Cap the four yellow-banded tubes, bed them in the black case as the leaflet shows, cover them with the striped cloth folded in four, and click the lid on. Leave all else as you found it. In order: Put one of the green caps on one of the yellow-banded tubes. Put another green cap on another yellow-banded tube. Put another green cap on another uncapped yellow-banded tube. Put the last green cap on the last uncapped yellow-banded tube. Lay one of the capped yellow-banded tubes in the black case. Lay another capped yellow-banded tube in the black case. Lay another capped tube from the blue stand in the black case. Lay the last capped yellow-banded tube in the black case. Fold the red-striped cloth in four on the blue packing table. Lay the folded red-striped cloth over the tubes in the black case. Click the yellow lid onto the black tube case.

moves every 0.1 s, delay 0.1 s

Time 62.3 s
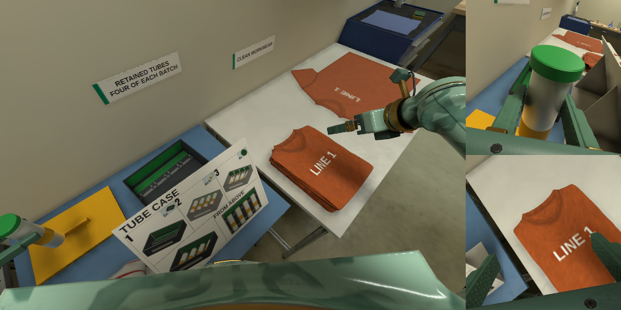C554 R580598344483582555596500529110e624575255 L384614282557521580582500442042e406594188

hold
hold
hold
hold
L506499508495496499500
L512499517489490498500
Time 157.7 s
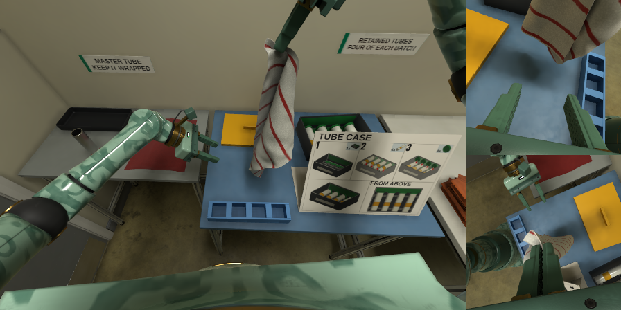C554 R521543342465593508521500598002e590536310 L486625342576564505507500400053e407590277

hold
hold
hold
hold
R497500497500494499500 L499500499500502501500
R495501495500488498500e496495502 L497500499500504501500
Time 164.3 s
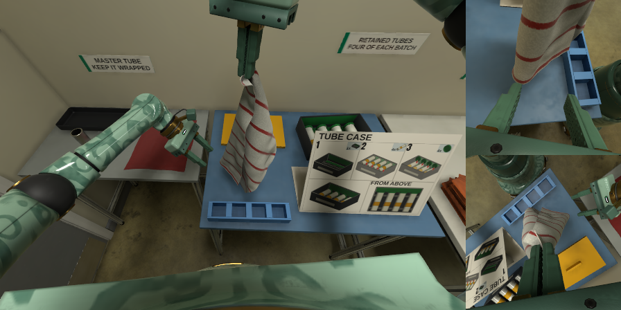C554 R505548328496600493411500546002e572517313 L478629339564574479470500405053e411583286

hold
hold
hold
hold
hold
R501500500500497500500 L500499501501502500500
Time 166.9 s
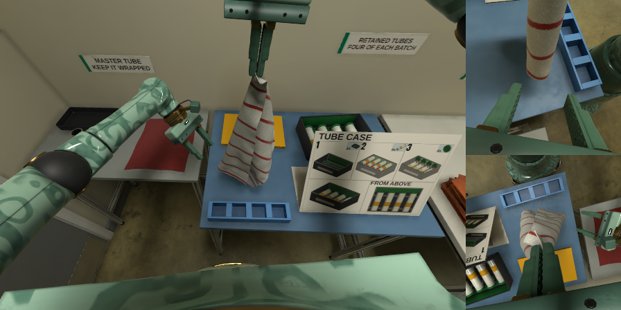C554 R510548330496600492400496505002e576517312 L477626344554579470452500412053e420576294

R503500500501494500500
R502499500500494501500e502498499
R502500500500494501500
R502499500500494500500
R502500500501494500500e502498499
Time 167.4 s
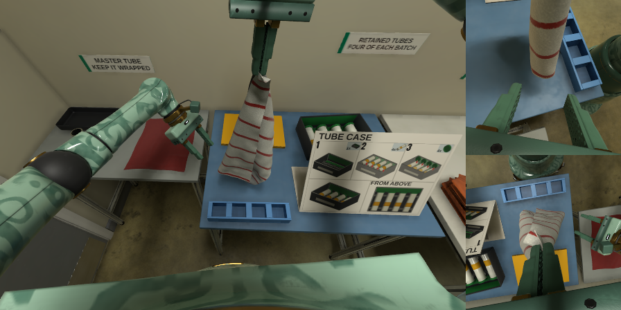C554 R511548330496600492400496494002e577517312 L477626344554579470452500412053e420576294

hold
hold
hold
hold
hold
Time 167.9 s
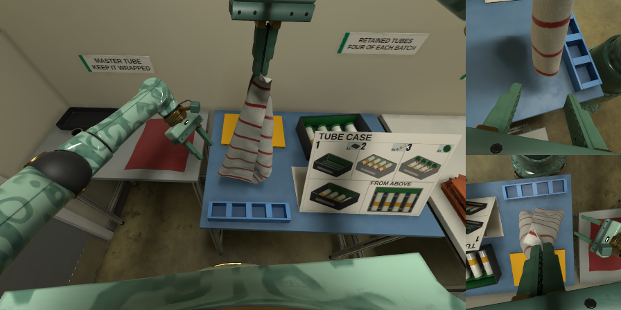C554 R512548330496600493401496490002e578516311 L477626344554579470452500412053e420576294

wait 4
R500499500500501500500
R501499500500502500500
R501499500500504500500
R501499500500506500500
R501499500500509500500
R501499501500511500500
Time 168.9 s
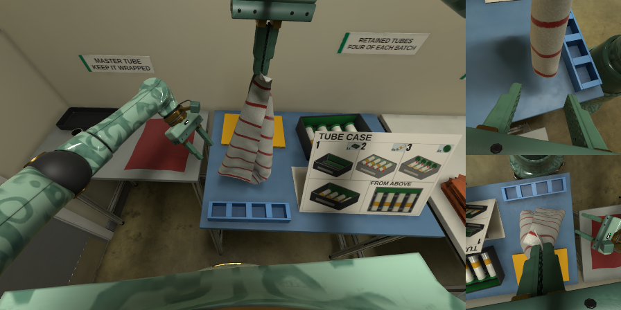C554 R512548330496600493400496496002e578516311 L477626344554579470452500412053e420576294

R502498501500513500500
R502498501499515500500
R502498501499517500500
R502498502499519500500
R503498502499521500500
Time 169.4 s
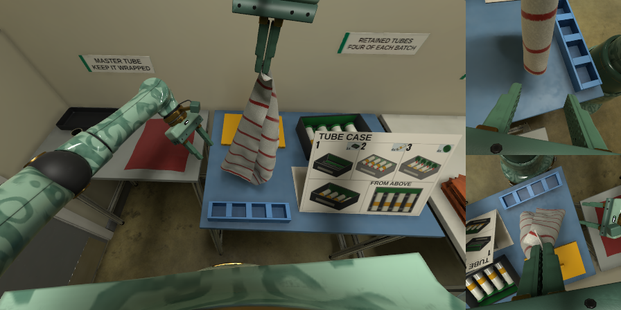C554 R513548331494600493402496521002e580513310 L477626344554579470452500412053e420576294

R503498502499523500500
R503498503499525500500
R503497503498526500500
R503497503498526500500
R503497503498526501500
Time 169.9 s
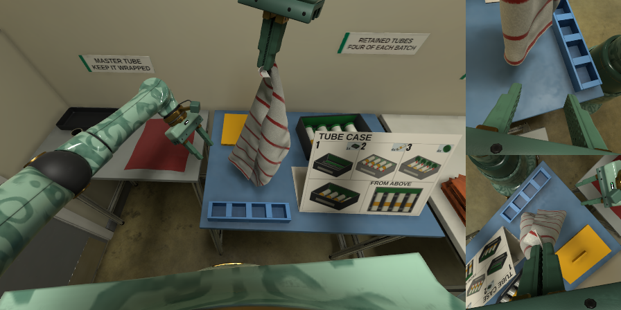C554 R514547333491599494420497560002e583509308 L477626344554579470452500412053e420576294

R504498503498527502500
R504498503498527502500
R504498503498527502500 L502499499500498499500
R503497503498526502500 L504499498499496499500
R503497502498526503500 L506500498499493498500
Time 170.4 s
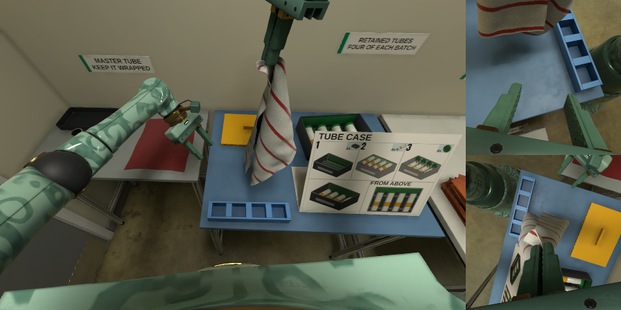C554 R516546335486599496458497591002e586506305 L477626344555579471452501412053e419576293

R503498502499527503500 L508499498500490497500
R503498503499527504500 L510499497500488497500
R503497503499526504500 L511499496500487496500
R504497503500526504500 L512499496499486495500
R504498503500526505500 L512499497499485495500
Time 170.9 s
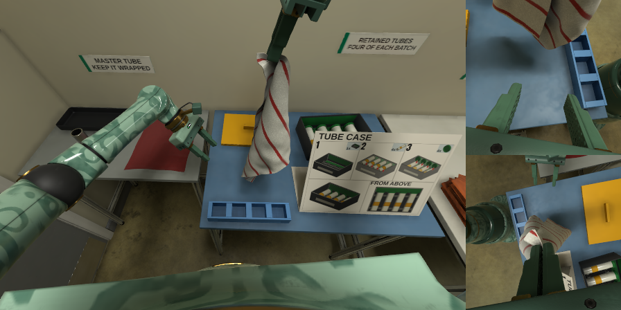C554 R518545336480598503506499600002e591503301 L482626343563576481469502405053e415581289

R503498503501525505500 L513499497499485496500
R503498502501524504500 L513499496500485496500
R503498502501522504500 L512499496500485496500
R503498502501520504500 L511500497499485495500
R502498502502518503500 L511500497499485495500
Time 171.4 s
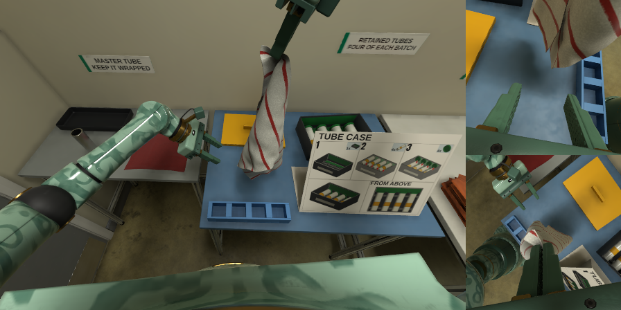C554 R520544338476596514549499587002e596500297 L488626341571570499496502400053e410587281

R502498501502516503500 L511499497500486496500
R502498501502514503500 L509499497500488497500
R502499501501512502500 L507499498500490497500
R501499501501510501500 L505500498500493497500
R500499501501508501500 L504500499500495498500
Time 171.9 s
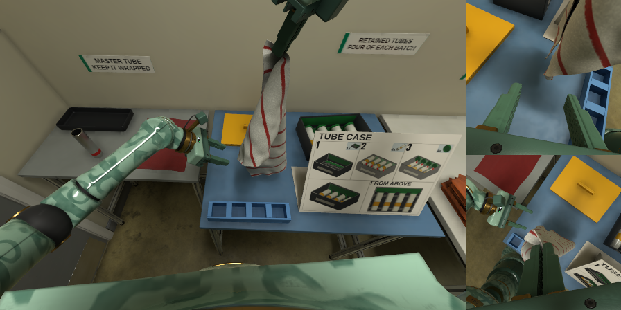C554 R521544339476594524570500571002e598498294 L493626340574566514518501402053e409593274

R500499500501505501500
R501499500501504501500
L501499499500500500500
hold
hold
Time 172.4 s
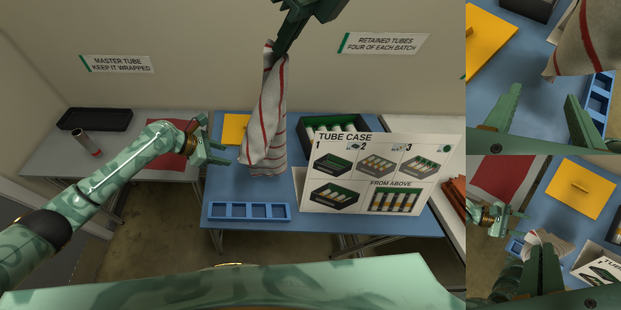C554 R521544340477593528578500563002e598497293 L495626339574564519524500403053e409594273

hold
R500500499
hold
R500500498
hold
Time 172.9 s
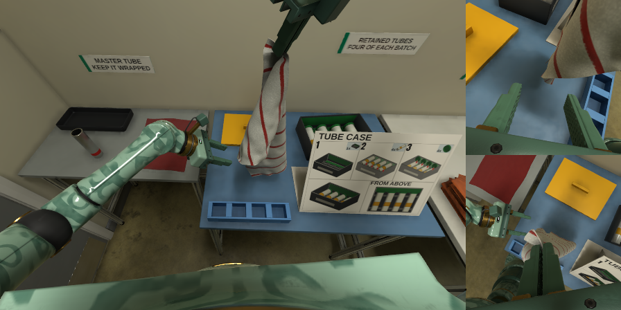C554 R521544339477593528578500563002e598497293 L495626339574564519524500403053e409594273

R500499499
hold
hold
hold
hold
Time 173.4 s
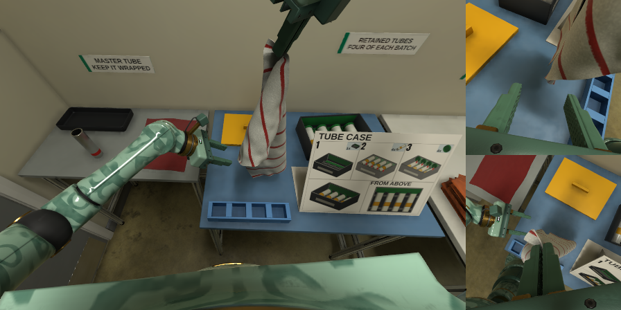C554 R521544339477593528578500563002e598497293 L495626339574564519524500403053e409594273

hold
R500500499500498500500 L501500501500501500500
R500500499500495500500 L502500503500502500500
R500499500500493500500 L504499504500503500500
R500499500500493500500 L504499504500504500500
R500499500500494500500 L505500504500505500500
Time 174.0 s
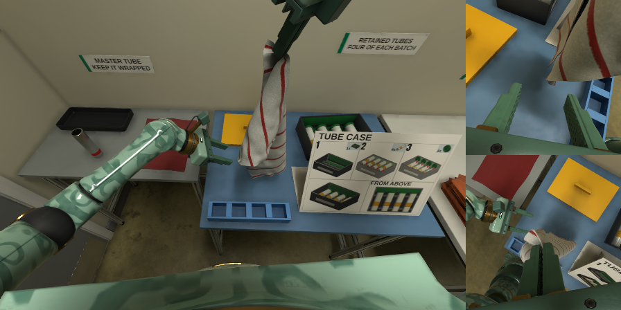C554 R521544339476593527574500568002e599498293 L496626340575564517522500402053e410593274

R500500500500494500500 L505500505500505500500
R500500499500494500500e501500499 L505499506500505500500
R500499499500494500500 L505499506500506500500
R500499499500494500500 L505499504500505500500
R500499500500494500500 L504499503500504500500
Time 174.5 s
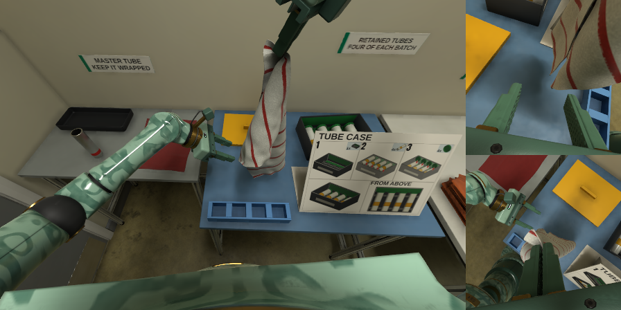C554 R521544339473593523566500576002e599499294 L498626343576564509512500401053e415591279

R500500500500494500500 L503499503
R500500499500493500500 L502499503500502500500
R500499499500493500500
R500499500501494500500 L501500500
R500499500500494500500
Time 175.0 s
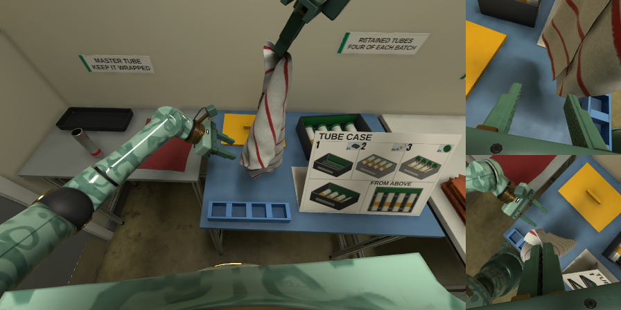C554 R521544339470593520556500583002e600501294 L500626345577564505507500400053e417590282

R500500499500493500500
R500500499500493500500
R500500499500494500500
R500499499500494500500
R500499499500493500500
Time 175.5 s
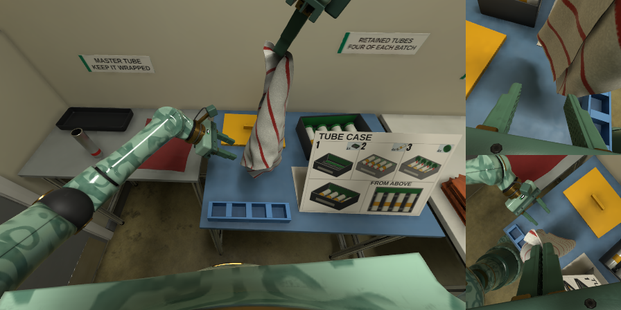C554 R521544339468593516546500589002e600503295 L500626345577564505507500400053e418590282

R500499500500493500500
R500500500500494500500
R500500499500494500500
R500499499500494500500
R500499499500493500500
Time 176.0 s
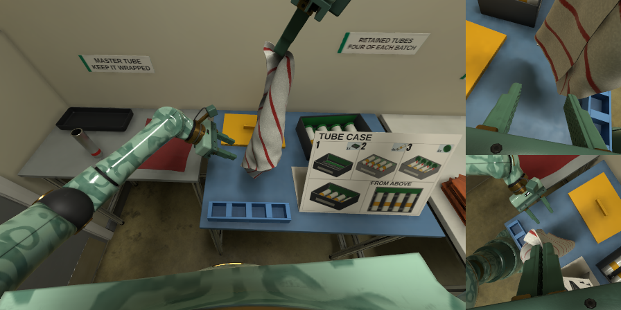C554 R521544339467593513535500593002e600505296 L500626345577564505507500400053e418590282

R499500499501494500500
R500500500501496500500
hold
R500499499
hold
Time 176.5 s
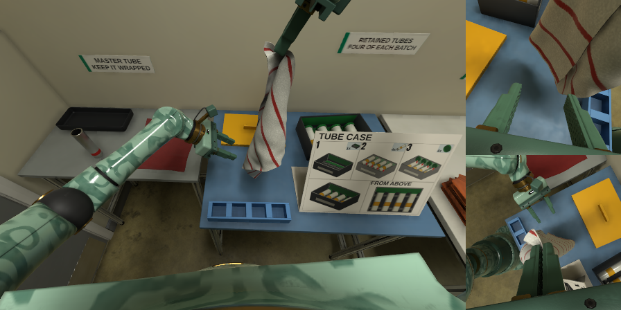C554 R521544339465593510527500596002e600506297 L500626345577564505507500400053e418590282

hold
hold
hold
hold
hold
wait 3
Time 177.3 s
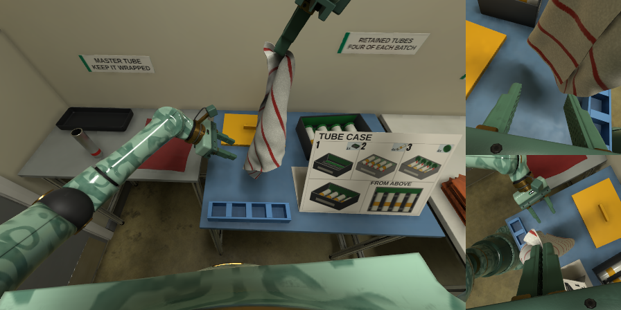C554 R521544339466593510528500596002e600506297 L500626345577564505507500400053e418590282

hold
hold
hold
hold
hold
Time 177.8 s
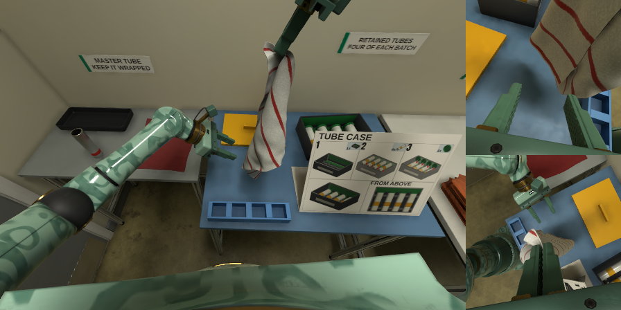C554 R521544339466593510528500596002e600506297 L500626345577564505507500400053e418590282

hold
hold
hold
hold
hold
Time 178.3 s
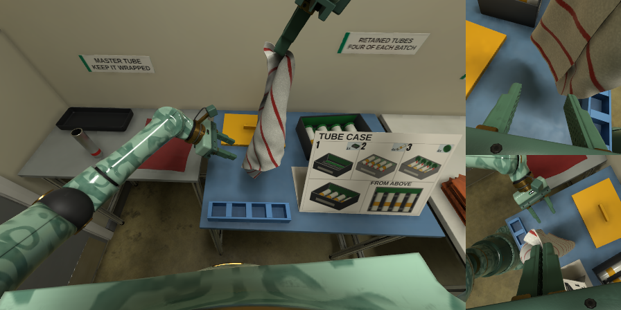C554 R521544339466593510528500596002e600506297 L500626345577564505507500400053e418590282

L499508496500494500488
L499517493500488501500
L502521491500485500500
L507519493500487500500
L513513495500492500500
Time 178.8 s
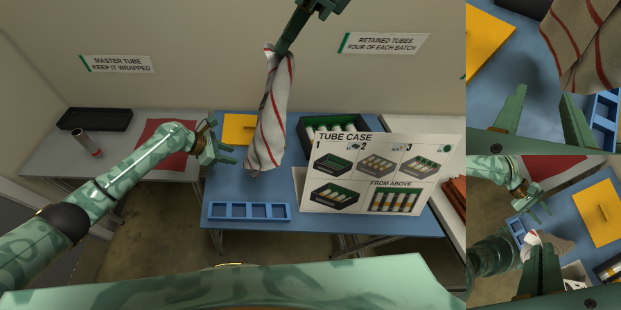C554 R521544339466593510528500596002e600506297 L500632342575564518523500403041e416594276

L517507498
L518505500
L517504501
L516503502
L515502503
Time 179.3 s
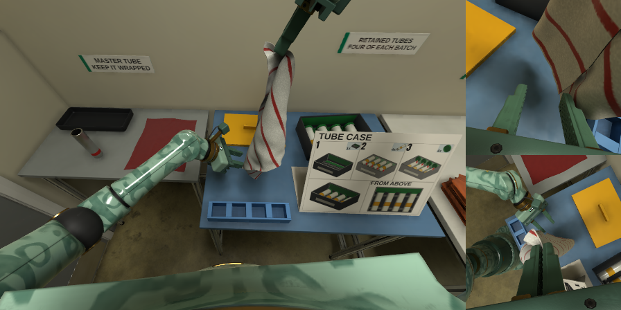C554 R521544339466593510528500596002e600506297 L509636342574564521527500404041e421597275

L514502503
L511502502
L507501501
hold
hold
